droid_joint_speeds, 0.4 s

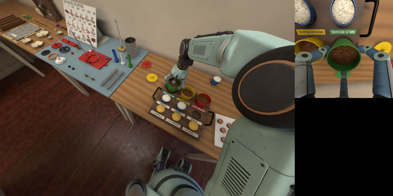R joints -30 28 86 -5 54 -27, 466 286 99, 3 5 -100, 51 86 6, 77, tips 0 -47 146, 41 23 146, -40 23 146. Torso joints 203. Base. Camera 33 242 613, 42 24 -88, 50 -87 0

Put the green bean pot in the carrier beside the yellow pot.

[0.01, 0.08, 0.05, -0.01, -0.12, 0.02, 0.56, 0.000, 0.000, 0.000, 0.000, 0.000, 0.000, 0.000, 0.000, 0.000, 0.000, 0.000, 0.000, 0.000]
